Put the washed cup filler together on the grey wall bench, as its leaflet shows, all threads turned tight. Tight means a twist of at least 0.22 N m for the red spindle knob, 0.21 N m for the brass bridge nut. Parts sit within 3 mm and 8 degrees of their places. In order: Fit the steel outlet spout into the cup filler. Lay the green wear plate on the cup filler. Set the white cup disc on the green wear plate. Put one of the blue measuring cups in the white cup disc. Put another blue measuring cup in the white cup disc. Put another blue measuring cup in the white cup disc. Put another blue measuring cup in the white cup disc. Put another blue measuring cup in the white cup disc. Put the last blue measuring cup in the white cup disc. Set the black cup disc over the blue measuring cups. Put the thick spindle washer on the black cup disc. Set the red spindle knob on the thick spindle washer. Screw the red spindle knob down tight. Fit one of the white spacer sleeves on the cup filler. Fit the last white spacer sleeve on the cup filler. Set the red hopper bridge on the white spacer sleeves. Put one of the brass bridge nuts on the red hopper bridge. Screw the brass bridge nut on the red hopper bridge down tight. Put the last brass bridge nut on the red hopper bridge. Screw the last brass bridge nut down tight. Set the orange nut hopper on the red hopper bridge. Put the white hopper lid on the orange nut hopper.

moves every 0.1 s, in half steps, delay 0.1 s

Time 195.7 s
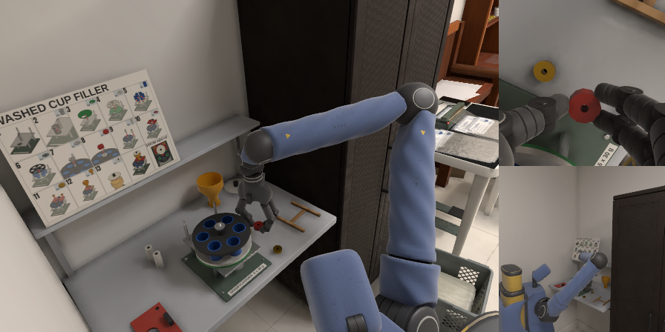C532 R489682464498600500592502462023t500477676i515522678m485522677e601591462

R459396477502472501500e466444432
R448406459503462500500e455430407
R438420442501452498500e443434406
R434440431501446498500e441454429
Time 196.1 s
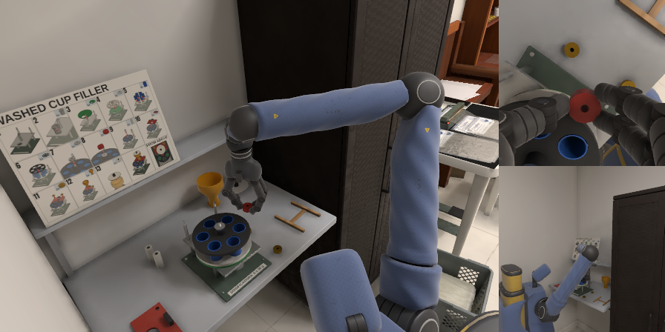C532 R480660458498600500599502485022t500477676i515521678m485522677e591576443

R434458431501444498500e442468444
R442474440500446500500e451478459
R454486448500448500500e462492484
R470500463500454500500e475500504
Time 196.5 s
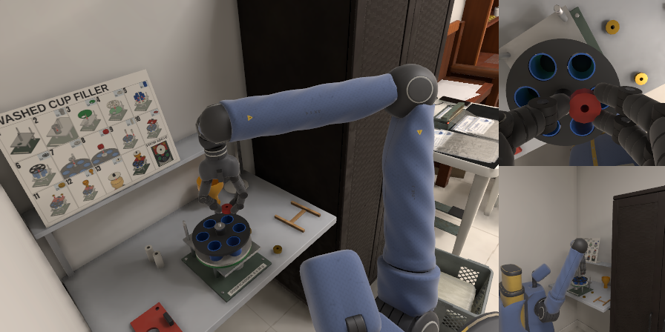C532 R467652444499600500596500527022t500477676i515521678m485522677e580571433

R483512480498464499500e488504509
R493518490497476500500e496506515
R498520493499486502500
R500512497
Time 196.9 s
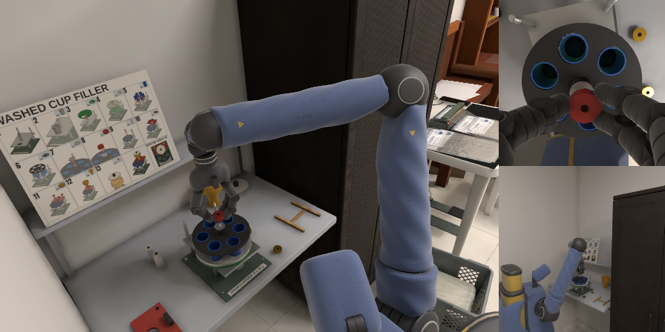C532 R463655440500600500587500550022t500477676i515521678m485522677e578571435

hold
R500498497500500500500
hold
hold
R499500494504500498500
